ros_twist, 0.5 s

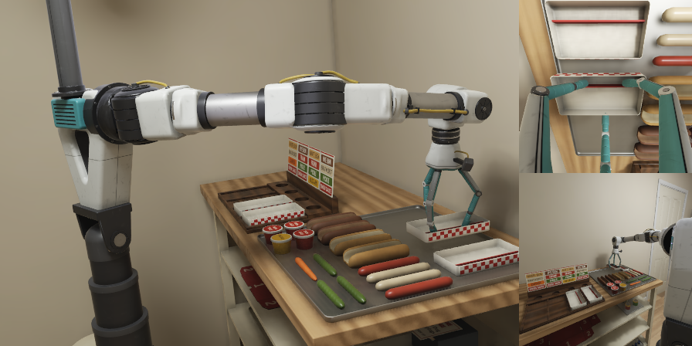R 550 -612 59, 4 7 -100, -52 85 4, 81, tips 0 -46 200, 39 21 199, -44 25 200. Base. Camera -560 -1188 504, 66 71 -23, 71 -69 -10

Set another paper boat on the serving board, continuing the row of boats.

twist: {linear: {x: 0.000, y: 0.002, z: 0.011}, angular: {x: 0.00, y: 0.00, z: 0.00}}
gripper: {position: 0.081}
thumb: {thumb_x: 0.000, thumb_y: -0.002, thumb_z: 0.000}
index: {index_x: 0.005, index_y: 0.001, index_z: 0.000}
middle: {middle_x: -0.004, middle_y: 0.002, middle_z: 0.000}
cmd_vel: {linear: {x: 0.000, y: 0.000}, angular: {z: 0.000}}
